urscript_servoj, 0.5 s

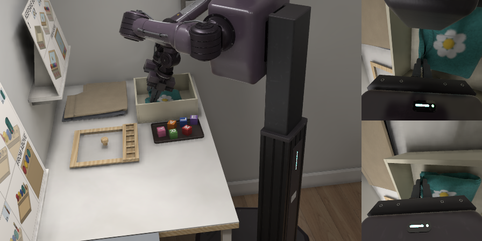R joints 87 30 -117 87 -38 -3 14, 554 -62 65, 23 32 -92, -68 -62 -39, 5. L joints 90 -1 -121 88 -70 -20 131, 478 16 65, 35 20 -92, -69 -61 -39, 4. Torso joints 787. Base. Camera -719 1446 1096, 51 -69 -52, -82 -57 -5
servoj([1.5175, 0.5175, -2.0388, 1.5218, -0.6650, -0.0476, 0.2424]) # right
rq_move(242) # right
servoj([1.5754, -0.0123, -2.1152, 1.5305, -1.2272, -0.3403, 2.2937]) # left
rq_move(246) # left
set_torso([0.787])
set_base([0.000, 0.000, 0.0000])

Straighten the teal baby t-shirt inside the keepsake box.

servoj([1.4975, 0.5661, -2.0394, 1.5661, -0.5827, -0.0919, 0.2069]) # right
rq_move(239) # right
servoj([1.5680, -0.0583, -2.1340, 1.5151, -1.2691, -0.3807, 2.3397]) # left
rq_move(241) # left
set_base([0.000, 0.000, 0.0001])
